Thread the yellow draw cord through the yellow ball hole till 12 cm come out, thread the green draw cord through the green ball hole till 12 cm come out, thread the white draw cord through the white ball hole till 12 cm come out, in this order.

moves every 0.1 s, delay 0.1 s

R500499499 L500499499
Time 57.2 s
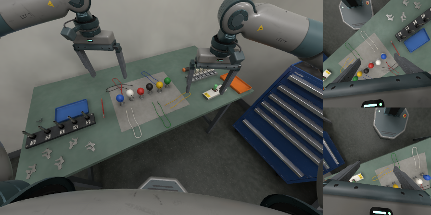C553 R542592342500600500400500507128e621544318 L441586360500600500400500507128e366531320

B502497504
B508491513
B517482526
R503501501 L503500501 B525473538
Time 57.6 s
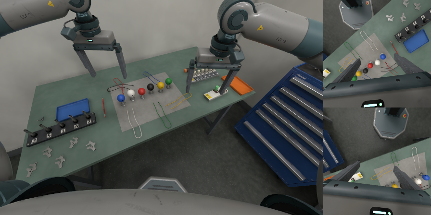C553 R542592342500600500400500507128e622544318 L441586360500600500400500507128e367531322

B532466548
B538460557
B542456563
B544455567
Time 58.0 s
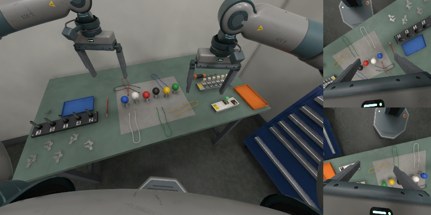C553 R542592342500600500400500507128e621544314 L441586360500600500400500507128e366531322

B545455569
B545455567
B542457563
B537462556
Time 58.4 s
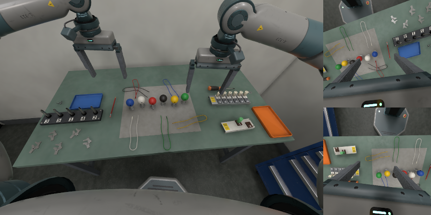C553 R542592342500600500400500507128e621544318 L440586360500600500400500507128e366531320

B530468547
B523475536
B515483525
B507492512
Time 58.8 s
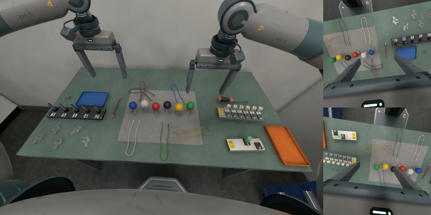C553 R542592341500600500400500507128e620544316 L440586359500600500400500507128e366531319

hold
hold
hold
hold
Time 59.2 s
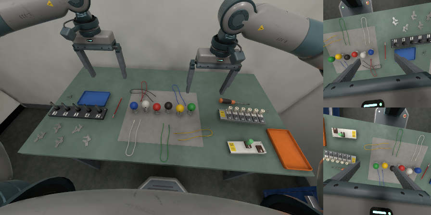C553 R542592342500600500400500507128e622544319 L441586360500600500400500507128e367531320

hold
hold
hold
hold
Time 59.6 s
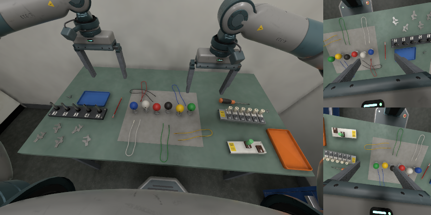C553 R542592342500600500400500507128e621544318 L441586360500600500400500507128e366531320

hold
hold
R500503498500505500460e501495499 L503502499500494500460
R498509495500511500460e502491498 L506505500500487500460
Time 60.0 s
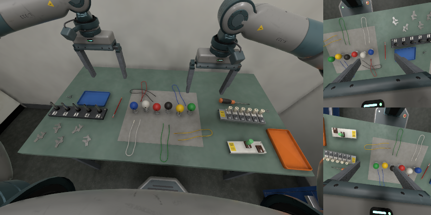C553 R542592342500600500400500507128e621544318 L441586360500600500400500507128e367531320

R497518491500523500460e502495498 L512511500500473500460
R495527488500534500460e500504500 L516516501500461500460
R493535485500544500460 L521520502500451500460
R492540483500550500466 L524523503500445500467
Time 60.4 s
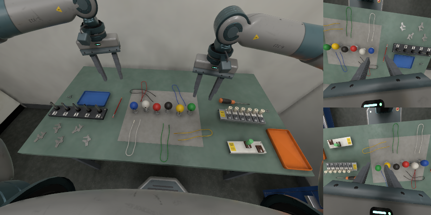C553 R541599339501600500407501536043e622542318 L445590360500600500403500474047e369532322

R491543482500553500500 L525525503500442500500
R491545482501555501500 L525525502500441500500e518505515
R491549482501553501500 L524524502501440500500e520504515
R492554482500549501500 L525524502501440500500e520505515
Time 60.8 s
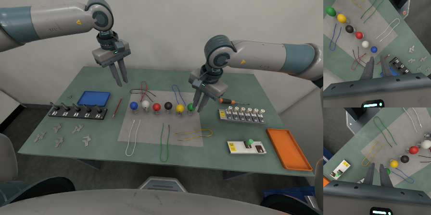C553 R537614334500600500445500583020e621549319 L453599361500600499441499419024e374533327

R493558483500539500500 L525525502501440500500e520508515
R494560486500528500500 L525525503500441500500e521508515
R495559489500516500500e496547495 L525525503500441499500e522509515
R496554492 L525524503500440499500e522508514
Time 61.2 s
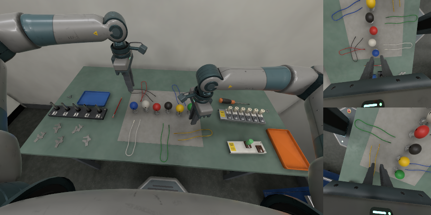C553 R535637328500600500487501599020e619566319 L462609363500600499516499401024e383535333

R498542494501503500500 L524524502501440500500
R499529496 L525525502501440500500
R499515497 L525525502501441500500
L526527503501442500500
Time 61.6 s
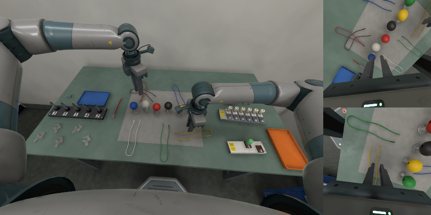C553 R534648327501600500490500599020e618574317 L469616364500600500570500429024e388537336

L529532503500450500500
R500499499 L531537503500461500500
L527534503500476500500
L520525502501488499500
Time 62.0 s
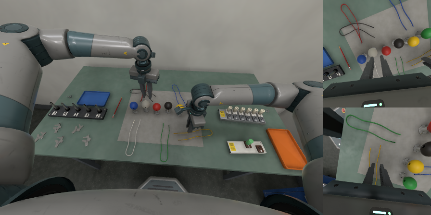C553 R534649327500600500490500599020e618575317 L479628365499600499597500476024e398544341

L511513500
L504505499
L501501499
hold
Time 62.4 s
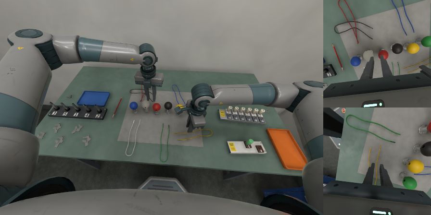C553 R534649327500600500490500599020e618575317 L483633366500600500599500483024e402548343

L500499499500500500500
L500499499e503498501
hold
hold
hold
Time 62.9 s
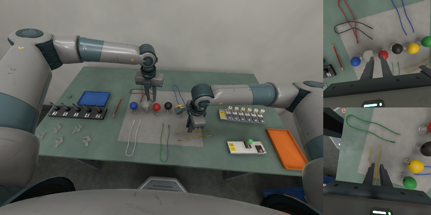C553 R534649327500600500490500599020e618576317 L483633366500600500599500483024e403548343

hold
hold
L499498498
hold
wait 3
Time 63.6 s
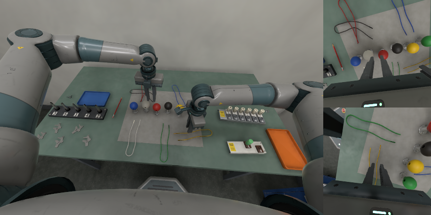C553 R534649327500600500490500599020e618576317 L483633365500600500599500483024e402547343

R500503499
R500509499
R501519498500499501500
R502526498
R502525499
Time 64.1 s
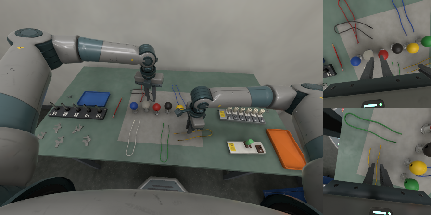C553 R534653327500600500489500599020e618577316 L483633365500600500599500483024e403547343

R501520499500500500500
R500512499
R499507499
R499504499
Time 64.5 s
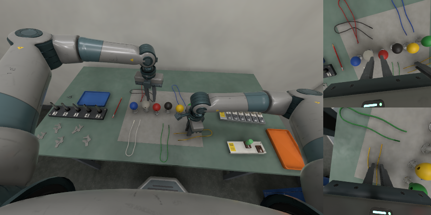C553 R534660327500600500489500599020e618582315 L483633365500600500599500483024e402547343

R499503499 L500499499
R500502499
hold
R500500499500500500480
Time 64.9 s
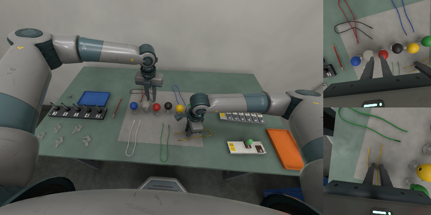C553 R534661327500600500489500599020e618583314 L483633365500600500599500483024e403547343

hold
hold
R500500499
L501499499
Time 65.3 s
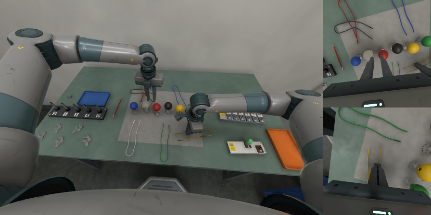C553 R534661327500600500489500599003e618583314 L483633365500600500599500483024e403548343

R499499499500502501500 L503501499
R498496499501505501500 L508502498
R497492499502510502500 L515505497500499500500
R496489500503515503500 L520507497
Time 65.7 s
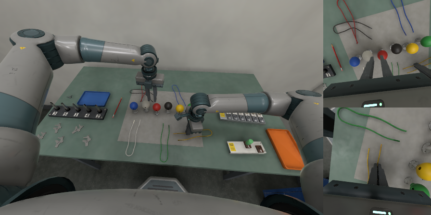C553 R534661327499600500492500600003e618583314 L485634365500600500599500483024e404548343

R495486500504519504500 L519507497500498501500
R494485499505521504500 L515506497
R493486499505522504500 L508503498
R492488499505522504500
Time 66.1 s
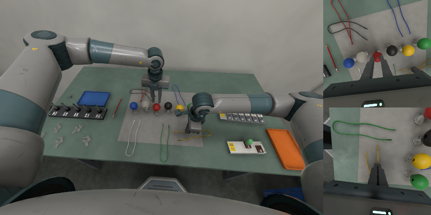C553 R532656327495600507518494598003e619584312 L491636365499600500599501485024e410550345

R491491499505523505500
R490493499505523505500
R490496499505523505500e496511499 L500499499
R490497499505522505500
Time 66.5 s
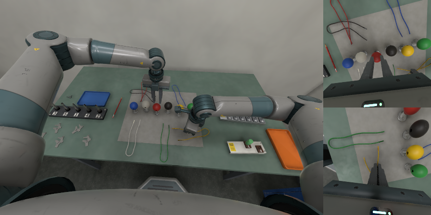C553 R530654327492599513541491591003e619587311 L491636365499600500599501485024e411550345

R490497500505522505500
R491497499505522504500
R491497499505523504500
R491497499505523504500
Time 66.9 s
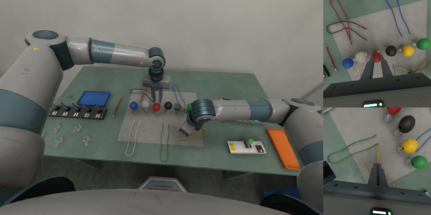C553 R526652327491597521563489577003e617591311 L491636365499600500599501485024e411550345

R491497499505523505500
R491496500505523505500
R492497499505523504500
R491497499505522504500e483514503
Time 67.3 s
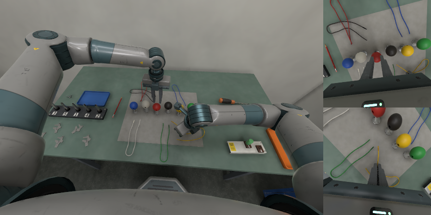C553 R524651327493596528582490556003e613597311 L491636365499600500599501485024e411550345

R492497499505522504500e483504508
R492496499505523504500e484494515
R492496499505523505500e482487518
R492496499504523505500e481483521
